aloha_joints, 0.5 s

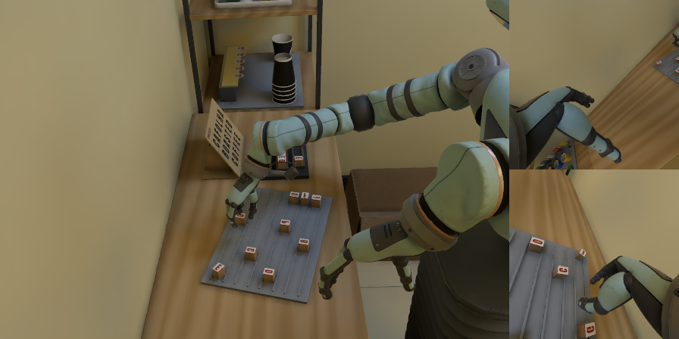R joints 53 37 -35 87 75 -79 28, 588 -122 80, -1 1 -100, 80 61 0, 18, tips 13 18 104, 13 61 106, 5 36 62. L joints 14 111 29 122 130 -94 73, 392 325 391, 0 0 -100, -100 0 0, 81, tips 13 10 103, 18 -89 104, 3 -89 105. Torso joints 239. Base. Camera 491 738 903, 6 -78 -62, -100 -3 -6
[0.247, 1.939, 0.498, 2.129, 2.264, -1.646, 1.275, 1.00, 0.013, 0.010, 0.103, 0.018, -0.089, 0.104, 0.003, -0.089, 0.105, 0.926, 0.640, -0.616, 1.523, 1.311, -1.379, 0.487, 0.23, 0.013, 0.018, 0.104, 0.013, 0.061, 0.106, 0.005, 0.036, 0.062, 0.239, 0.000, 0.000, 0.000]

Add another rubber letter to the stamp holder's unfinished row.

[0.248, 1.938, 0.499, 2.130, 2.265, -1.648, 1.277, 1.00, 0.013, 0.010, 0.103, 0.018, -0.089, 0.104, 0.003, -0.089, 0.105, 1.163, 0.357, -0.665, 1.036, 1.378, -1.265, 0.100, 0.23, 0.013, 0.018, 0.104, 0.013, 0.061, 0.106, 0.005, 0.036, 0.062, 0.239, 0.000, 0.000, 0.000]
